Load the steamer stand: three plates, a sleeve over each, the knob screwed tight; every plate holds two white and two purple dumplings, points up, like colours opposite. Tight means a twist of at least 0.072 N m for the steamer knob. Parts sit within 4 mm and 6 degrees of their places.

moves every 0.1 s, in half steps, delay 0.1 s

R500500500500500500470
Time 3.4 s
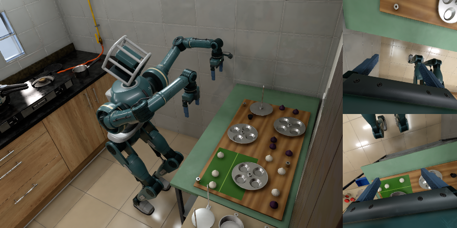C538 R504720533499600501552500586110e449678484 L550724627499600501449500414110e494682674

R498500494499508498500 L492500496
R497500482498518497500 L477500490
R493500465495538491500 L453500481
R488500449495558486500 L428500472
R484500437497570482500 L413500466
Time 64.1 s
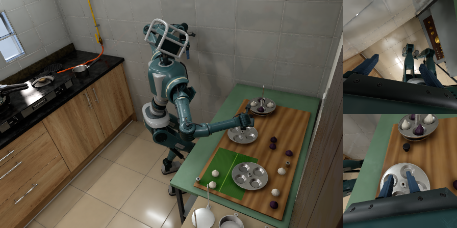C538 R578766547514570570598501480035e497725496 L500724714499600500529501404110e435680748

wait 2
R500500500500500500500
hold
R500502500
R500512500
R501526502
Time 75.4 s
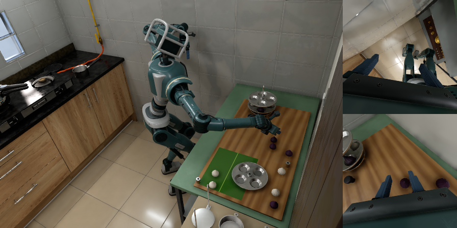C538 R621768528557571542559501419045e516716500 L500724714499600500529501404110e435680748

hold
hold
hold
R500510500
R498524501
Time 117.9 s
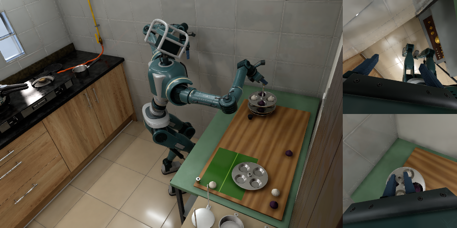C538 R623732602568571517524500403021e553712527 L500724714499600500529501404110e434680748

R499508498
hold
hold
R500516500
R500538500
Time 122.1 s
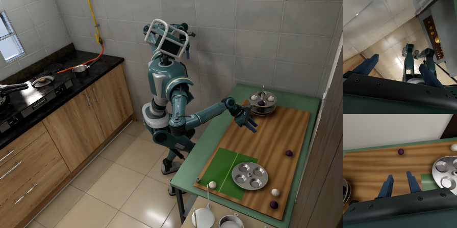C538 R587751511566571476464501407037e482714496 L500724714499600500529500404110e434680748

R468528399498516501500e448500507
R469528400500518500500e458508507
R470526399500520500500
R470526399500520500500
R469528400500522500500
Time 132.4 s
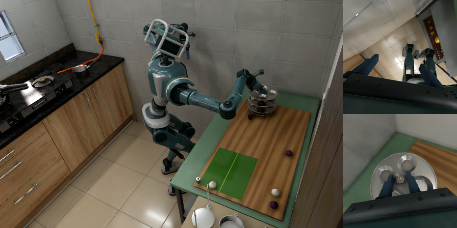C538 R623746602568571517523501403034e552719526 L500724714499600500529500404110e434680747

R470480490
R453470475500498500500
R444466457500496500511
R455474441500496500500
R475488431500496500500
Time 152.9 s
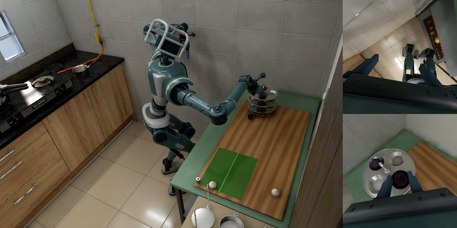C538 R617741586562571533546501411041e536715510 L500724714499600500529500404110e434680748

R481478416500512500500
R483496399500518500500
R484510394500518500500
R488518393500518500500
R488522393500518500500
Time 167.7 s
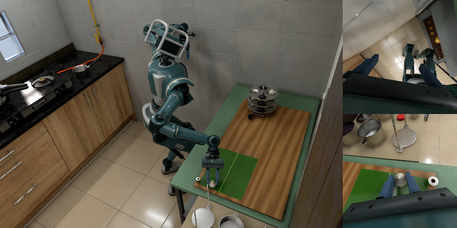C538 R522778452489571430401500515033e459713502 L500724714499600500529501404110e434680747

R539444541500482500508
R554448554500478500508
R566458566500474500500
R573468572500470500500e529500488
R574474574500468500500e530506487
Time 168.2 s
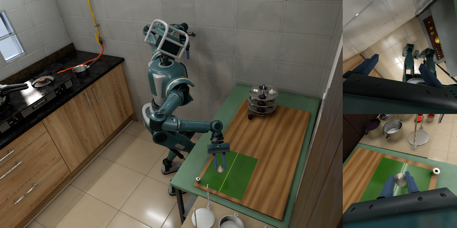C538 R536765467504571430400500495030e460709502 L500724714499600500529501404110e434680747

R574480574500468500500e539506485
R573482578501468502500
R571480579500468500508
R569482580500466500500
R568478582500466500500
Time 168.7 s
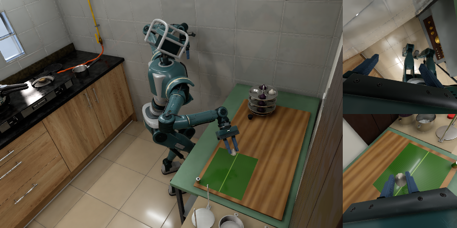C538 R556759488525571434407500465030e471710498 L500724714499600500529501404110e434679748

R565476584500466500500e555510490
R563476585502466499500e561516494
R561474586502466499500
R555472589500466500500
R552470591500464500500
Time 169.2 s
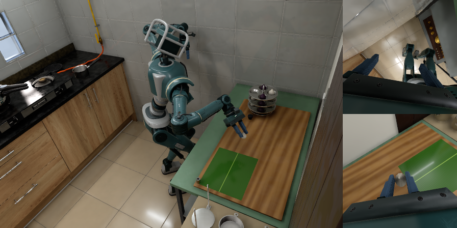C538 R574752512545572446423500436030e488712496 L500724714499600500529501404110e434679748

R551470592500464500500
R546470593500466500500
R543470595502466499500
R540470595502464499500
R536472596500464500500
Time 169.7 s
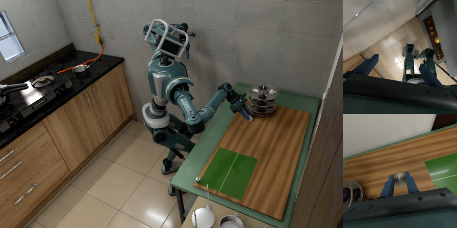C538 R588743541561572467452500412030e511714498 L500724714499600500529501404110e434679748

R533474598500464500500
R527476600500464500500
R522478601500464500500
R518480602502464499500
R515484605502464499500e559494538
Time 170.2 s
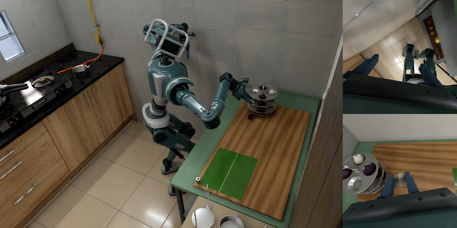C538 R595737569569572489485500401030e531715507 L500724714499600500529501404110e434679748

R510486605500464500500e559490541 Le500498500
R510486605500464500500
R512488604502466499500
R513492596502468499500
R514500570500478500500
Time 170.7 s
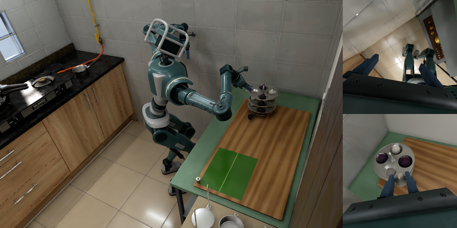C538 R598733598569571513518500402030e547713519 L500724714499600500529501404110e434679748

R514504542500486500500
R509504518
hold
hold
hold
hold
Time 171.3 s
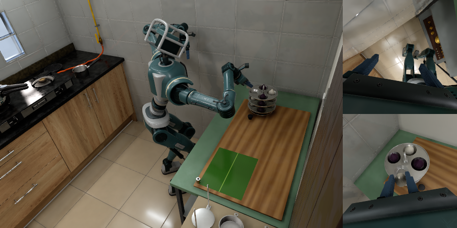C538 R600734603568571517524500403030e549714523 L500724714499600500529501404110e434679748

hold
R499500498
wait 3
R518502504
R535506509
R544514511
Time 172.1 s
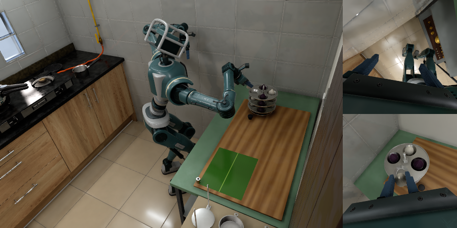C538 R601734603568571517524500403030e550714523 L500724714499600500529500404110e434679748

R543520510e510504513 Le499500498
R528534506e505506506
R510544503
R500542500
R499532498
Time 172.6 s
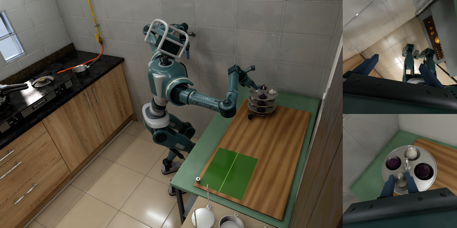C538 R610743606568572517524500403030e552717525 L500724714499600500529501404110e434679747

R499516498
R500504500500500500512
hold
hold
R500498500
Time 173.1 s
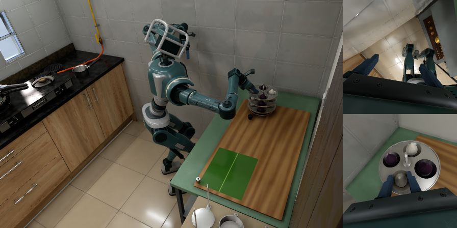C538 R610746606568571517524500403042e551718525 L500724714499600500529501404110e434679747

hold
hold
hold
R494486495
R485472487500498500500
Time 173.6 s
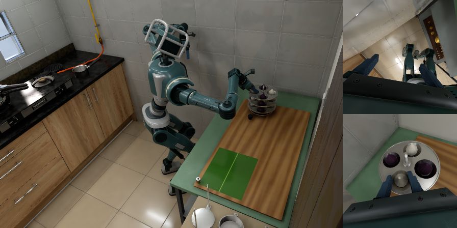C538 R609745605568571517524500403042e551718525 L500724714499600500529501404110e434679747

R472468466500496500500
R457472445500494500497
R450486425500492500500
R446502413501490502500
R446516410501490502497
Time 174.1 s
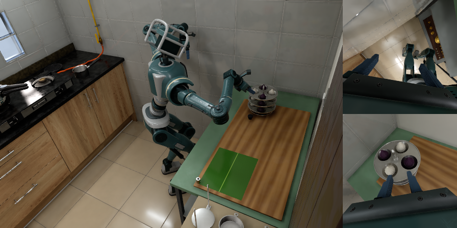C538 R598739589567571522530501405039e533716508 L500724714499600500529500404110e434679747

R448522409500488500500
R451524409500488500500
R451526409500488500500
R448526409498486501500e353488479
R448524409498486501500e360496494
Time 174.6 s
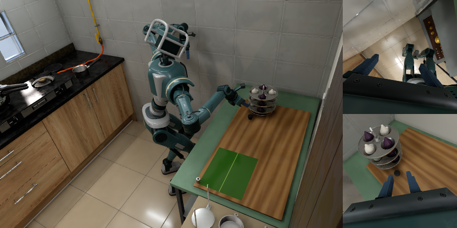C538 R583746564564571530541501409036e494712496 L500724714499600500529500404110e434679747

R448524409500486500500e372496510
R448524409500484500500e383500519
R448524409498482501500e401514523
R448524409498480501500e417528523
R446522410500478500500e435534524
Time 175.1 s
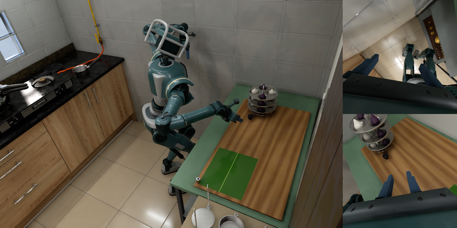C538 R569752538559571540555501416036e463715501 L500724714499600500529500404110e434679747

R445522411500478500500e447536523
R445522411498478501500e462536519
R445522411498478501500
R443522413498480501500
R441522414497482500500
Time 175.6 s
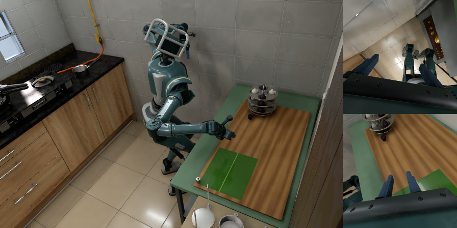C538 R553758514550570551570501429036e453723506 L500724714499600500529500404110e434679747

R439520414497484500500
R439518414498486501500e497510502
R435516416500490500500e498508501
R434514417500494500500e500502500
R429512421498500501500e497502502
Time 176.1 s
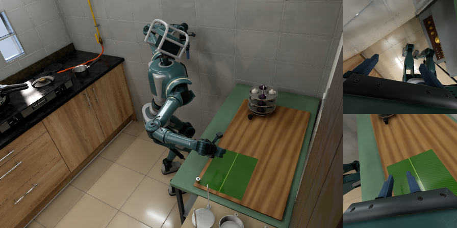C538 R535763490545570556578500437036e452726506 L500724714499600500529500404110e434679747

R426512423
R423510426498508501500
R422510429498512501500
R422512431498514501500
R430518438500512503500
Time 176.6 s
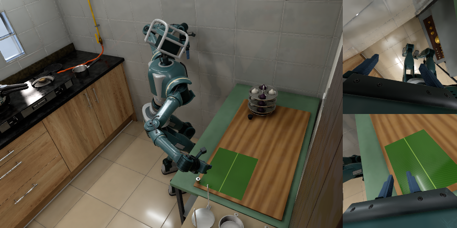C538 R514765469550570551572500431036e451725507 L500724714499600500529500404110e434679747

R451524457500508503500
R475524477498504501500
R490514490
hold
hold
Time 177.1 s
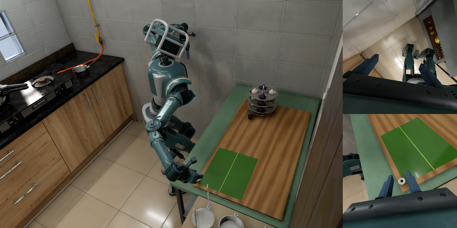C538 R506770463551571549569500428036e452726506 L500724714499600500529500404110e434679747

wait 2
R500512500
R501524502
R501538502
R498546501
R500540500
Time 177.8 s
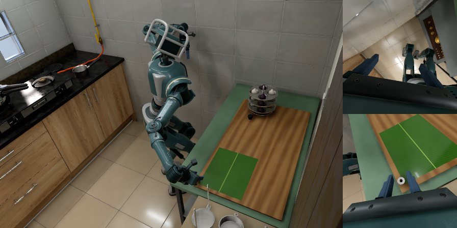C538 R506776463551571549569500428036e453729506 L500724714499600500529500404110e434679747

R500526500
R500512500
hold
hold
R500500500500500500495
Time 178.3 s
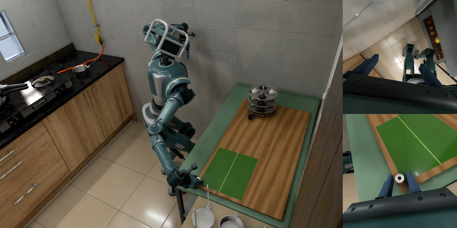C538 R506781463551571549569500428036e454731506 L500724714499600500529501404110e434679747

hold
R500500500500500500495
R500500500500500500495
R500500500500500500495
R500500500500500500495
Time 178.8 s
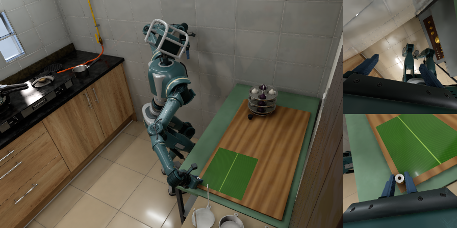C538 R506781463551571549569500428022e454731506 L500724714499600500529501404110e434679747

R500500500500500500495
hold
hold
R500500500500500500495
R500500500500500500504
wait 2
R502484503
R507466510
R521452527500496500500
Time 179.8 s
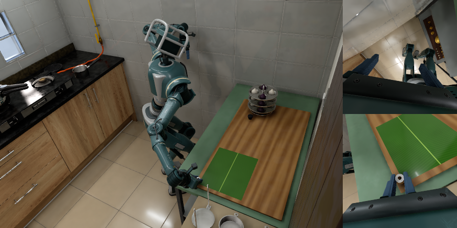C538 R507780463551571549569500428021e454730507 L500724714499600500529501404110e434679747

R535446546502492499500
R549454563502488499500e480492510
R557464575502486499500e486498508
R564474580502486499500e490502507
R566482583500486500500
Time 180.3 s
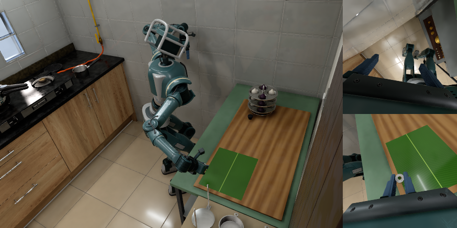C538 R519767480546570554576500435021e448727509 L500724714499600500529501404110e434679747

R566484583500488500500
R563484582502490499500
R563482582502492499500
R563478582
R563474582e517498489
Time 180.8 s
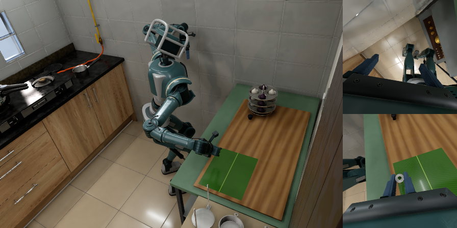C538 R537762503540570559582501443021e450725508 L500724714499600500529501404110e434679747

R562472581e525500486
R561470579500502500500
R559468580500506500500
R559464580502508499500
R559462580502510499500
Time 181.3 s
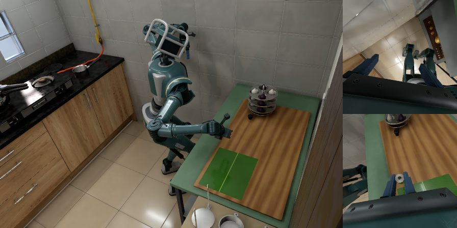C538 R554754526541571557581501441021e458722503 L500724714499600500529501404110e434679747

R560464578500512500500e551484478
R560464578500512500500
R563462578500510497500
R563464578502508499500
R564466577502508499500
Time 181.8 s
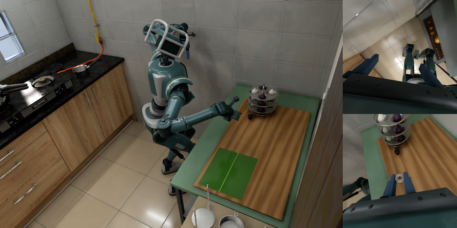C538 R569745546546571553575501434021e472717498 L500724714499600500529501404110e434679747

R564466577502506499500
R566466576500506500500
R567468574500506500500
R570470575
R570470575
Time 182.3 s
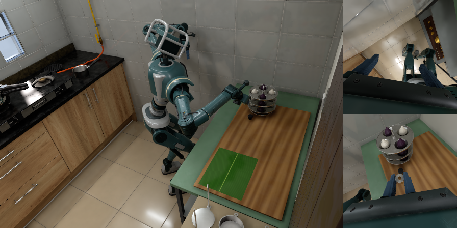C538 R589735569549571550571501430021e508714497 L500724714499600500529501404110e434679747

R572472574500502500500
R570474572502504499500e604502546
R569476573e595494551 Le500498500
R565482568499502498500
R550492552
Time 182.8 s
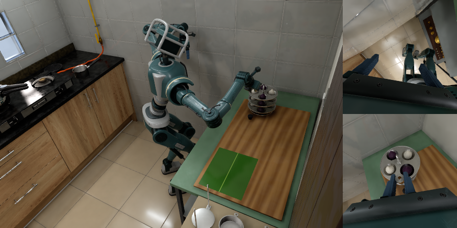C538 R607729588550571550570502428021e532714507 L500724714499600500529501404110e434679747

R532500531
R515502513
hold
hold
hold
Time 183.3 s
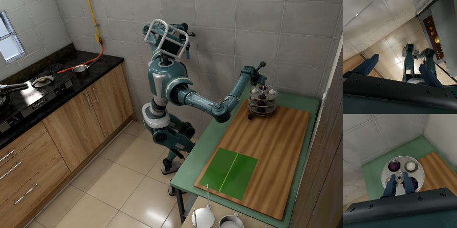C538 R615728596550571549569501428021e542714515 L500724714499600500529501404110e434679747

R508500507
R518500517
R525502526
R530502530
R524504525
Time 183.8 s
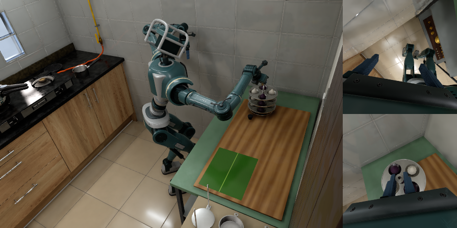C538 R620728601550571549569501428021e547714520 L500724714499600500529501404110e434679747

R513508513
R505516504
R501522502
R500520500
R500514500
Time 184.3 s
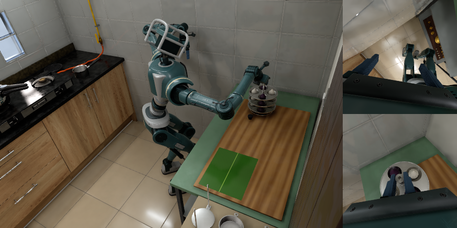C538 R622732603550571549569501428021e548715521 L500724714499600500529501404110e434679747

hold
R500502500
hold
hold
R500512500
R500524500
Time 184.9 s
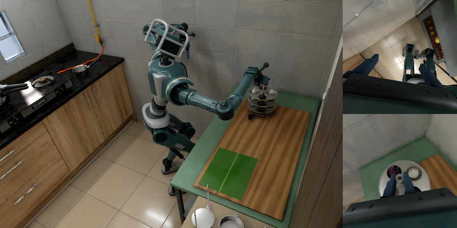C538 R622735603550571549569501428021e548716521 L500724714499600500529500404110e434679747

R500532500
R500534500
R500528500
R499518498
R500508500
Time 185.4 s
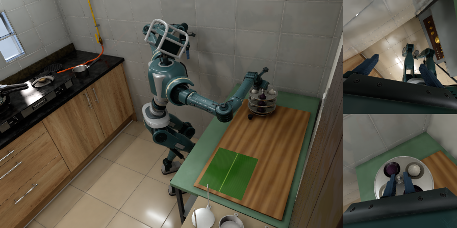C538 R622742603550571549569501428021e547718520 L500724714499600500529500404110e434679747

R500504500500500500514
R500502500
R500496500
hold
hold
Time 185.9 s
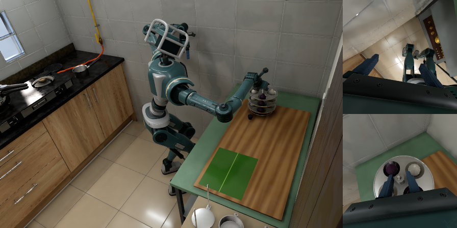C538 R622742603550571549569501428035e547718520 L500724714499600500529500404110e434679747

hold
R490492490
R479482479
R461468459
R449460443500502500512
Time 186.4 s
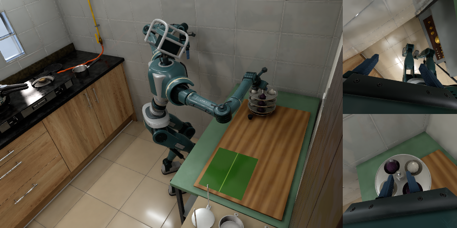C538 R617738598551571549569501428035e542717515 L500724714499600500529500404110e434679747

R452468438
R462484441501504502500
R473510448
R476534455498502501500
R467560467498500501500
